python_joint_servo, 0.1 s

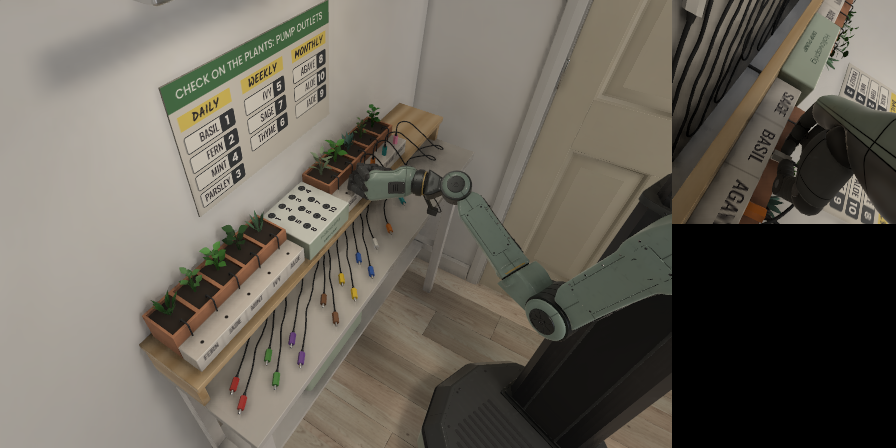R joints 92 9 102 58 -46 -136, 180 -660 159, -2 -99 -15, 100 -3 3, 0, tips 20 42 127, 24 68 131, 8 54 76, -13 52 68. Torso joints 580. Base. Camera 733 48 884, -39 -57 -72, -83 56 0
arm.servo_j([1.613, 0.162, 1.781, 1.020, -0.811, -2.382])
arm.gripper.move(0.000)
arm.move_thumb(0.020, 0.042, 0.127)
arm.move_index(0.024, 0.068, 0.131)
arm.move_middle(0.008, 0.054, 0.076)
arm.move_ring(-0.013, 0.052, 0.068)
torso.move(0.580)
base.move(0.000, 0.000, 0.000)

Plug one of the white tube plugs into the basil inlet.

arm.servo_j([1.613, 0.159, 1.762, 1.031, -0.806, -2.402])
arm.move_thumb(0.025, 0.058, 0.120)
arm.move_index(0.028, 0.050, 0.120)
arm.move_middle(0.008, 0.053, 0.076)
arm.move_ring(-0.013, 0.051, 0.068)
